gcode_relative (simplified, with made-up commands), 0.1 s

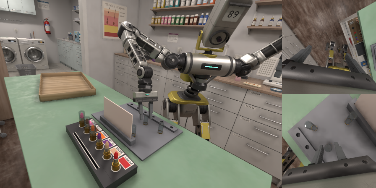R 297 -364 48, 33 9 -94, 27 -96 0, 36. L 337 222 305, 0 0 -100, 0 -100 0, 110. Base. Camera 884 -457 398, -92 9 -37, 6 99 9

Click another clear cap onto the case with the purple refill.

T1 G91 G1 X0.0 Y0.0 Z0.0 A0.0 B0.0 C0.0 S0.1
